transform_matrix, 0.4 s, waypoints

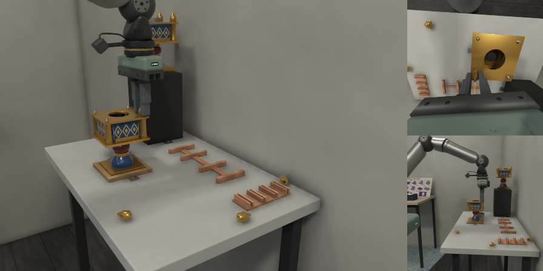R 562 130 155, 0 0 -100, -14 99 0, 16. Base. Camera 230 -583 357, 55 77 -32, 82 -57 1
matrix: -0.991 -0.137 0.000 0.562 -0.137 0.991 0.001 0.130 -0.001 0.001 -1.000 0.155; gripper: 0.016
base: 0.000 0.000 0.000

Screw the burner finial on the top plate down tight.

matrix: -0.992 -0.128 0.001 0.562 -0.128 0.992 0.001 0.130 -0.001 0.001 -1.000 0.155; gripper: 0.026
